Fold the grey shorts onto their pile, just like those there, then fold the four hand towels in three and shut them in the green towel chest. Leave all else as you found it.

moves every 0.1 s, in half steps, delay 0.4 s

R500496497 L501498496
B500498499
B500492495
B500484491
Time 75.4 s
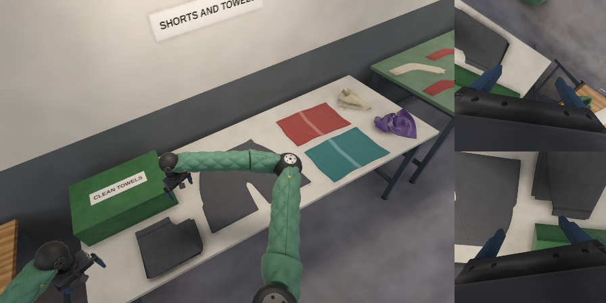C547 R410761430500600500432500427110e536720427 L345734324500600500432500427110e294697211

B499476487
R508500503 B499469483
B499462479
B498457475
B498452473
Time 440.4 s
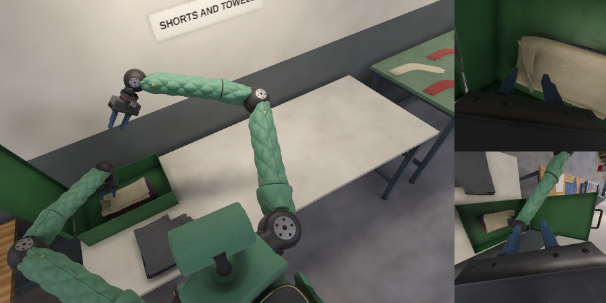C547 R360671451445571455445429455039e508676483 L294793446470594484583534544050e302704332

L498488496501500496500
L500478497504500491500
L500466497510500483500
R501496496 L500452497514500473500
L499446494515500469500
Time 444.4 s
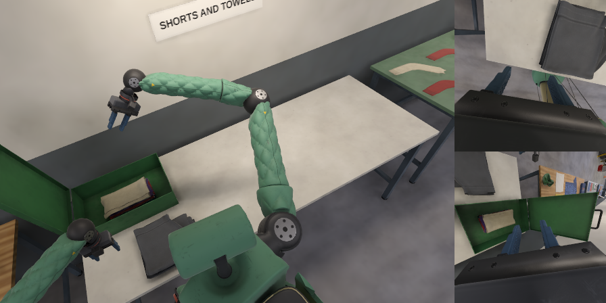C547 R359671451445571455445429455039e508676483 L344757355500600500588500547076e298702238

hold
hold
hold
L503498502
hold
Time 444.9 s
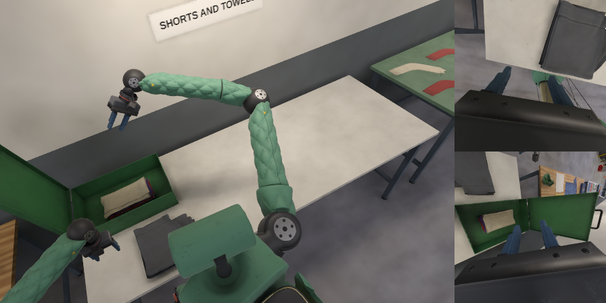C547 R359671450445571455445429455039e508676483 L344757355500600500588500547076e298702237

hold
hold
B500502500
B501507498
B502513496
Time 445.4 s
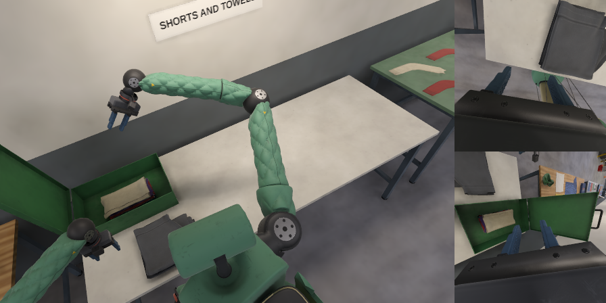C547 R359671451445571455445429455039e508676483 L344757355500600500588500547076e298702238

B502520494
B502528492
B503535489
B505540488
B505544487
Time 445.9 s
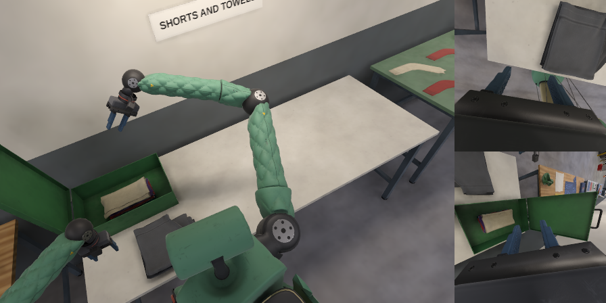C547 R357671450445570456445429456039e505676480 L340757354500600500589500546076e293702237

B505548485
B506551484
B506555484
B506557483
B506556483
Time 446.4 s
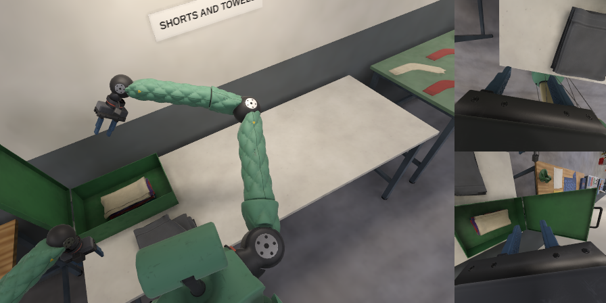C547 R344672443443571458443429459039e495676467 L324757348500600500591500542076e271702234

B506555484
B506554484
B506551485
B506548486
B505544487
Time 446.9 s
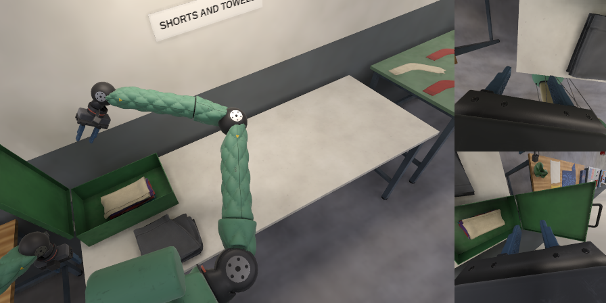C547 R327671435440571462440429462039e479676450 L301757342500600500593500536076e241702231

B504539488
B503533490
B503527492
B502520494
B501513496
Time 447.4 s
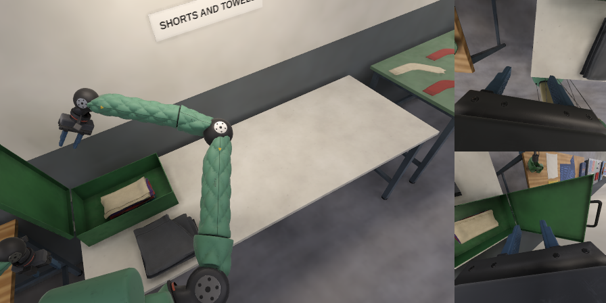C547 R314672430439571465438429465039e468676439 L283757339500600500595500532076e221702231

B501506498
hold
hold
hold
hold
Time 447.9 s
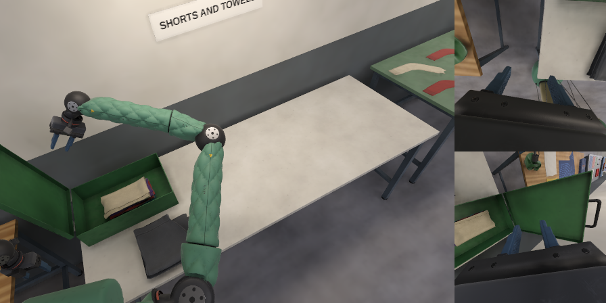C547 R308671428438571466438429467039e461677432 L275757337500600500596500530076e207702232

hold
hold
hold
hold
hold
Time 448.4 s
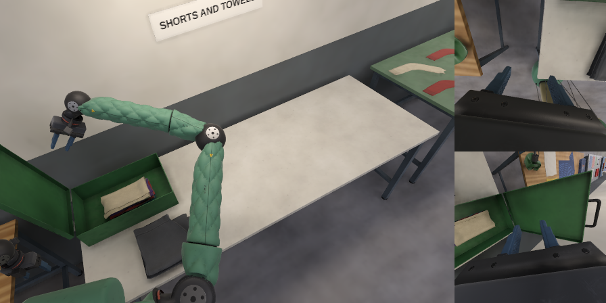C547 R308671428438571466438429467039e460676432 L275757337500600500596500530076e207702231

R494490498
R478482496500500500497
R452470495
R434458496
R424452496e404470489
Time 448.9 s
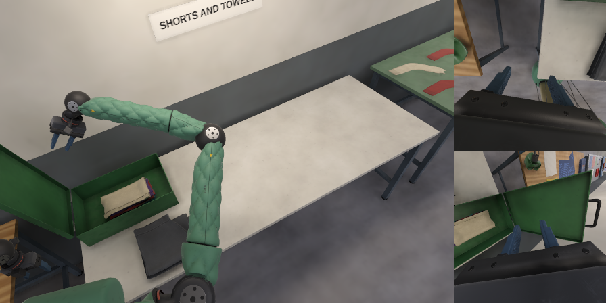C547 R308671428438571466438429467039e460676432 L275757337500600500596500530076e207702231

R425452498502502501496
R429452495
R429450495 L506496499
R428452497
R426456496
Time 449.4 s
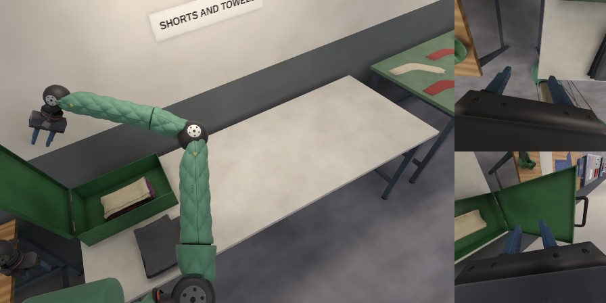C547 R289661428438571466437430467032e441669429 L274757337500600500596500530076e207702231

R421466487e393482467
R416476479500500500497e394486462
R417482474e392492461
R419482476e393496457
R419482476500502503500
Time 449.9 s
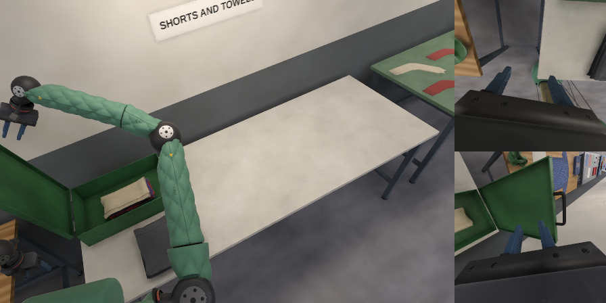C547 R268650426438571467437429467032e417662422 L275757337500600500596500530076e207702231

R423484476
R441486482
R468490489
R491494496
R503496500
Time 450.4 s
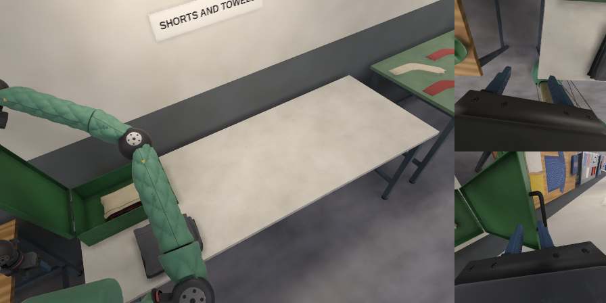C547 R245646420438571466437429467029e392658411 L275757337500600500596500530076e207702232

hold
hold
hold
hold
R501498496
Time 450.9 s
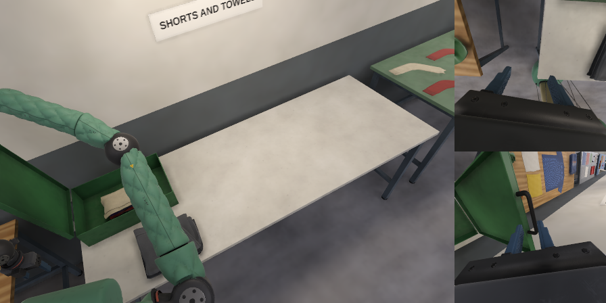C547 R240645419437571467438429467029e387658408 L275757337500600500596500530076e207702232

R499502494
R491508491
R487512488
R482514484
R481514486
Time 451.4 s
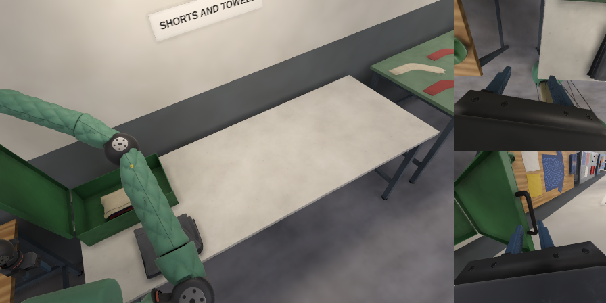C547 R239646418437571467438429467029e386658408 L275757337500600500596500530076e207702232

R482514487
R484514488
R485516487
R487516488
R487516488
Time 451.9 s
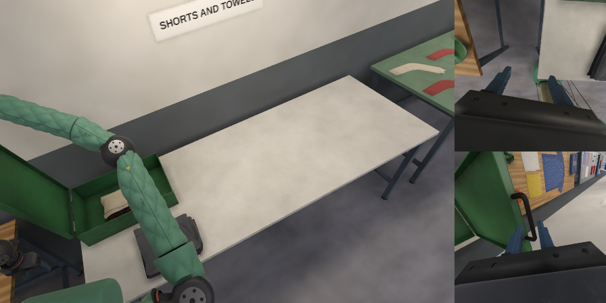C547 R234650416437571467438429467029e383660406 L275757337500600500596500530076e207702232

R485516489
R491512491
R497506493
R502502497
hold
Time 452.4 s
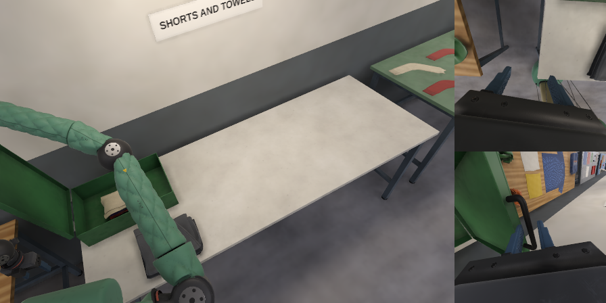C547 R228655413437571467438429467029e378663405 L275757337500600500596500530076e207702232

R504496498500500500496
R504496498
R504496498500500500496
hold
R504496498500500500496
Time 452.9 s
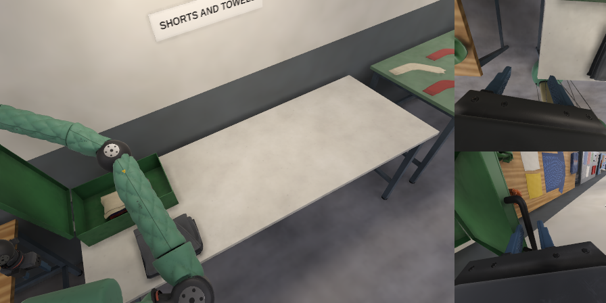C547 R227657412437571467438429467029e378663405 L275757337500600500596500530076e207702232

hold
R507496497500500500496
hold
R502496497502500501496
R502496497
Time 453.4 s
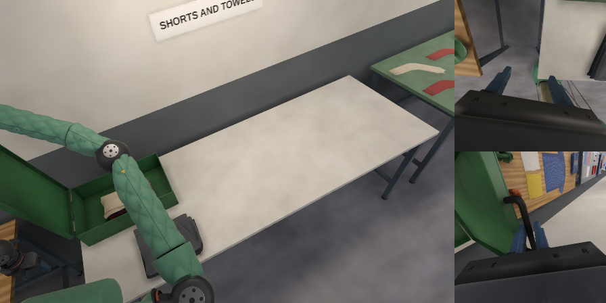C547 R227657412438571467437429467017e377663405 L275757337500600500596500530076e207702232

R501494496502500501497
hold
R501494496500498503497
hold
hold
R507494497
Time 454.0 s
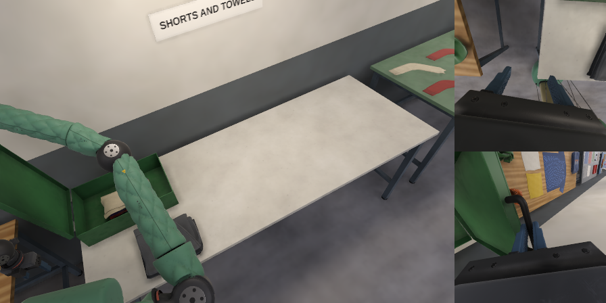C547 R227657412438571467437430467012e378663405 L275757337500600500596500530076e207702232

R513492502
R523490506502500501497e496504499
R535488513e502502504
R546486519e510506510
R554486522e517508515
R558488525e519510519
R563488529502498501500e525512520
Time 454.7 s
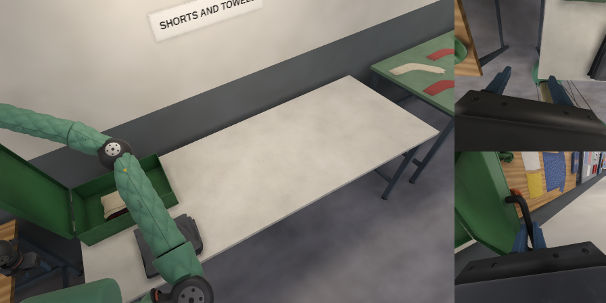C547 R230656414438571467437430467012e382662407 L274757337500600500596500530076e207702232

R566490531502498501497e531512522
R568492532e535512523
R570494533e537514524
R571498535e537516524
R571500535e538518523
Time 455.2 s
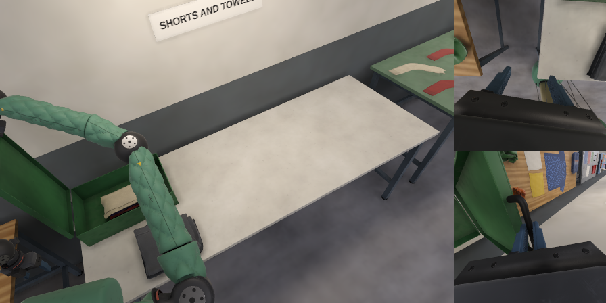C547 R243654421437571467437429468012e392662413 L275757337500600500596500530076e207702232

R570502533e536518521
R570506533e539520521
R568508532e538520520
R570510533e536522521
R567512534e538524520
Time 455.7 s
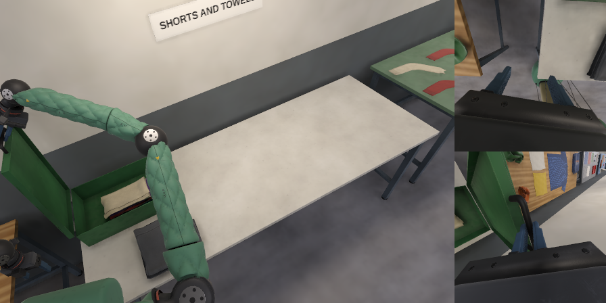C547 R261655430437570467437429468012e409664421 L275757337500600500596500530076e207702231

R567514534e539524518
R567516534e538524515
R565518533e538526515
R564520531e535526516
R565522533e538528515
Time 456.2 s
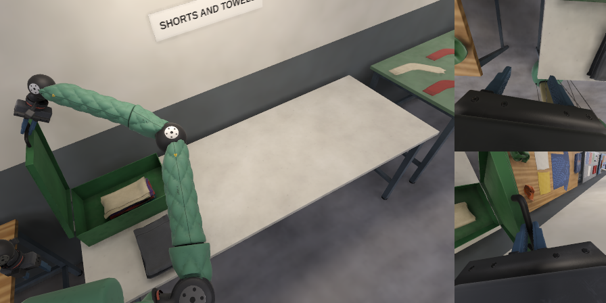C547 R281658440437570467438429467012e428669428 L275757337500600500596500530076e207702231

R564524531e534530515
R564526531e535530513
R561528532e535528510
R561530532e535530510
R559532531e535532510
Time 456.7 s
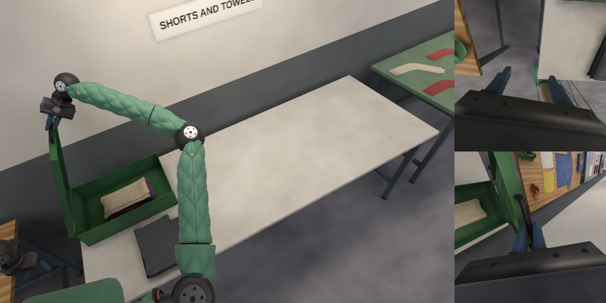C547 R298665449437571467438429467012e444675432 L275757337500600500596500530076e207702231

R559534531e536532509
R559534531e534532507
R559538531e531534508
R556538528e530534507
R555540530e532532504
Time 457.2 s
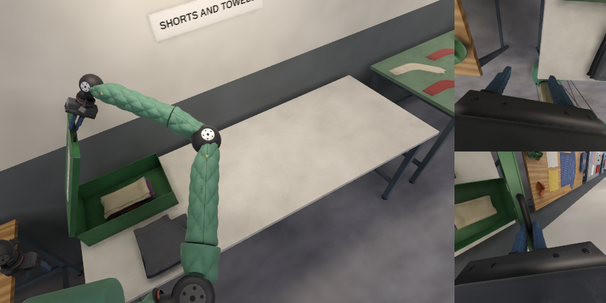C547 R312673457437571467438429467012e456680433 L275757337500600500596500530076e207702231

R553542529e529532504
R552544528e530532502
R552544528
R550546526502500501497
R550548526
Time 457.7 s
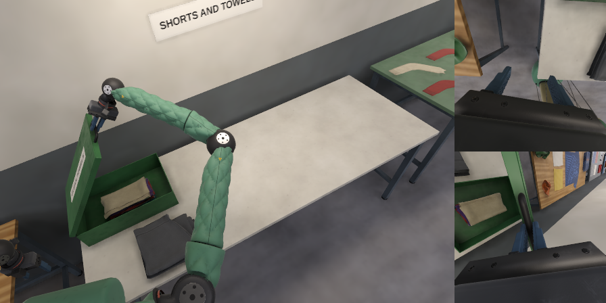C547 R329685465438571467438429467012e471689434 L275757337500600500596500530076e207703231

R546548526
R546552526
R542552523e520528500
R542554523e521526498
R541554522e518528499
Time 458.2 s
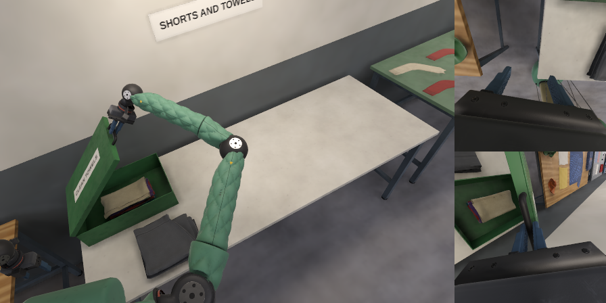C547 R340698472437570466438429467012e481696434 L275757337500600500596500530076e207703231

R539556521
R538558520
R536558519
R533560519
R531558518e507528500
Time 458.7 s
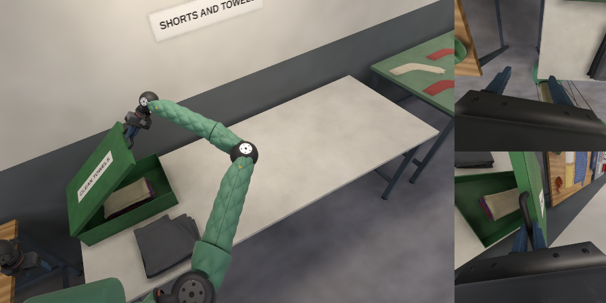C547 R352713478437570466438429467012e491704432 L275757337500600500596500530076e207703231

R530560517e508524499
R528560516e504528501
R528564516e506530499
R525564513e503526500
R522564514
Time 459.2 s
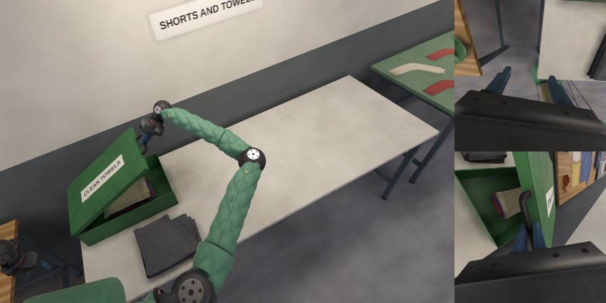C547 R362732483437570466438429467012e499713430 L275757337500600500596500530076e207702231

R521562512
R519564511
R517566510501500498497
R516564509
R513560507e489524505
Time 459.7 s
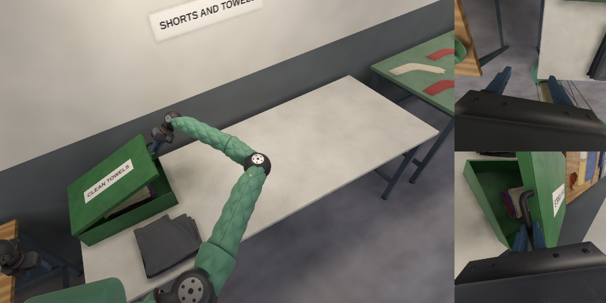C547 R369751487437570466438429467012e504721428 L275757337500600500596500530076e207703231

R510554507e490520503
R508550506e486522505
R506544505e486520505
R505540504e486518505
R503536502e486516505
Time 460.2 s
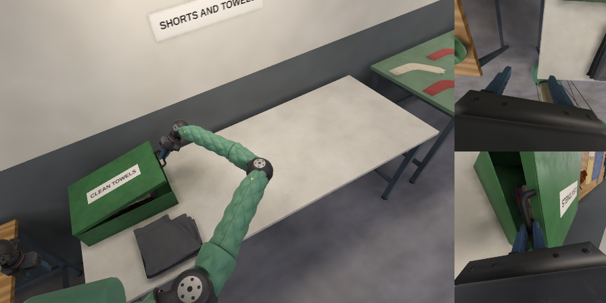C547 R373770489438571466438429466012e506727427 L275757337500600500596500530076e207702231

R502528501
R502522501
R502520501
R502518501
R500514500
